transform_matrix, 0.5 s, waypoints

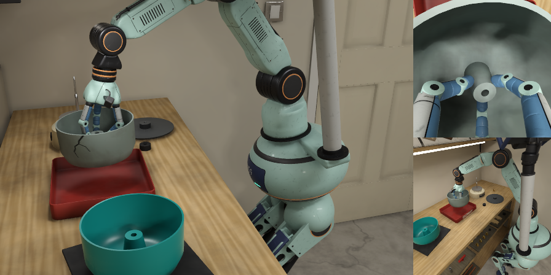R 540 131 142, 18 4 -98, 90 -41 15, 30, tips 0 -22 146, 20 12 146, -21 12 146. Base. Camera 568 1246 585, -26 -89 -38, -96 28 0
matrix: 0.397 0.899 0.185 0.540 0.911 -0.411 0.041 0.131 0.113 0.152 -0.982 0.142; gripper: 0.030; thumb: 0.000 -0.022 0.146; index: 0.020 0.012 0.146; middle: -0.021 0.012 0.146
base: 0.000 0.000 0.000

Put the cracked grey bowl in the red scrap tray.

matrix: 0.373 0.909 0.184 0.543 0.920 -0.388 0.051 0.158 0.118 0.150 -0.982 0.123; gripper: 0.016; thumb: 0.000 -0.003 0.137; index: -0.004 -0.002 0.132; middle: 0.004 -0.002 0.132
